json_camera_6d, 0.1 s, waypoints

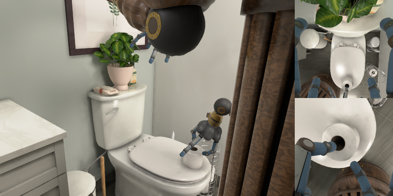R 280 265 1141, -25 79 55, 57 58 -58, 53, tips 0 -37 179, 146 0 158, 0 36 179, -146 0 158. L 14 -258 1214, -42 77 48, -7 -55 83, 195, tips 0 109 179, 110 0 179, 0 -109 179, -110 0 179. Camera 1167, 2 -95 -31
{"right": {"position": [0.280, 0.265, 1.141], "rotation": [0.783, -0.175, 0.596, 0.571, 0.581, -0.580], "gripper": 0.053, "thumb": [0.000, -0.037, 0.179], "index": [0.146, 0.000, 0.158], "middle": [0.000, 0.036, 0.179], "ring": [-0.146, 0.000, 0.158]}, "left": {"position": [0.014, -0.258, 1.214], "rotation": [-0.903, -0.322, -0.283, -0.066, -0.549, 0.833], "gripper": 0.195, "thumb": [0.000, 0.109, 0.179], "index": [0.110, 0.000, 0.179], "middle": [0.000, -0.109, 0.179], "ring": [-0.110, 0.000, 0.179]}}

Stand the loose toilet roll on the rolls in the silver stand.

{"right": {"position": [0.278, 0.296, 1.152], "rotation": [0.781, -0.175, 0.600, 0.574, 0.581, -0.577], "gripper": 0.053, "thumb": [0.000, -0.037, 0.178], "index": [0.146, 0.000, 0.158], "middle": [0.000, 0.036, 0.179], "ring": [-0.146, 0.000, 0.158]}, "left": {"position": [0.013, -0.258, 1.215], "rotation": [-0.901, -0.327, -0.285, -0.066, -0.545, 0.836], "gripper": 0.195, "thumb": [0.000, 0.109, 0.180], "index": [0.110, 0.000, 0.178], "middle": [0.000, -0.109, 0.179], "ring": [-0.109, 0.000, 0.179]}}
